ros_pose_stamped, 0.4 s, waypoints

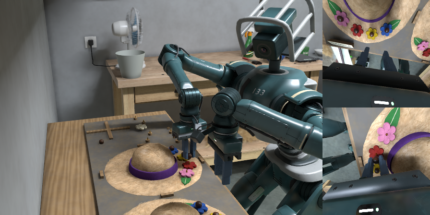R 362 36 60, 0 0 -100, 99 17 0, 17. L 374 321 140, 0 -1 -100, -3 -100 1, 40. Base. Camera 756 1083 639, -26 -90 -34, -96 28 -2
right_pose: {position: {x: 0.3616, y: 0.0363, z: 0.0597}, orientation: {x: 0.644, y: 0.765, z: 0.002, w: 0.001}}
right_gripper: {position: 0.0173}
left_pose: {position: {x: 0.3737, y: 0.3209, z: 0.1398}, orientation: {x: 1.000, y: -0.015, z: 0.002, w: 0.004}}
left_gripper: {position: 0.0400}
base: {forward: 0.0000, left: 0.0000, turn_left: 0.000}

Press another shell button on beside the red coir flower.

right_pose: {position: {x: 0.3628, y: 0.0412, z: 0.0430}, orientation: {x: 0.644, y: 0.765, z: 0.002, w: 0.001}}
right_gripper: {position: 0.0086}
left_pose: {position: {x: 0.3738, y: 0.3212, z: 0.1396}, orientation: {x: 1.000, y: -0.015, z: 0.002, w: 0.005}}
base: {forward: 0.0000, left: -0.0002, turn_left: 0.000}
